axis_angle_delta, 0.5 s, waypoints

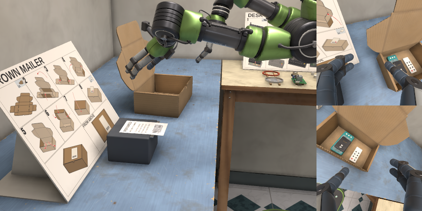R 505 -76 996, 61 -11 -79, 47 -75 46, 92, tips 0 -55 145, 12 54 147, -12 54 146. L 616 197 983, 64 -27 -72, -38 -93 1, 70, tips 0 44 146, 12 -43 147, -12 -43 147. Base. Camera 280 1172 1252, 26 -90 -35, -96 -28 -1

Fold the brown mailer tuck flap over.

right position: 12.0 3.6 5.5; rotation: -0.62 -0.23 0.75 34.7; gripper: 9.3; thumb: 0.0 -0.1 0.0; index: 0.0 0.1 0.0; middle: 0.0 0.0 0.0
left position: 0.0 0.0 0.0; rotation: 0.75 -0.16 0.64 0.1; gripper: 7.0; thumb: 0.0 0.0 0.0; index: 0.0 0.0 0.0; middle: 0.0 0.1 0.1
base: 0.0 0.0 0.0
